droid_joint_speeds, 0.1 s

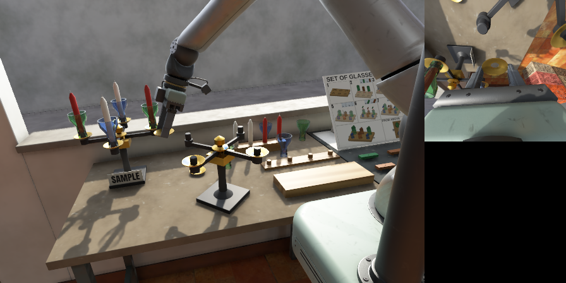R joints -31 34 12 92 19 44 108, 455 441 224, -6 39 -92, -99 -16 0, 55. Torso joints 469. Base. Camera -282 416 488, 91 -14 -40, -18 -98 -7

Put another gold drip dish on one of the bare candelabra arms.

[0.41, -0.16, 0.03, 0.21, 0.08, 0.09, -0.40, 0.59, -0.003, 0.000, 0.000, 0.00]
